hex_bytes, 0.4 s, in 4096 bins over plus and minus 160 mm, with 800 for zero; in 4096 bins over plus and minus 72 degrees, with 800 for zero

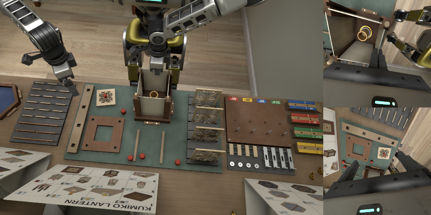R -308 663 440, 0 100 0, -43 0 90, 110. L 2 715 522, 0 100 0, 8 0 100, 1. Base. Camera 1746, 2 89 45, 100 -3 0

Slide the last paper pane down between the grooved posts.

8008008008008008000008028058D7800800800FFF800800800
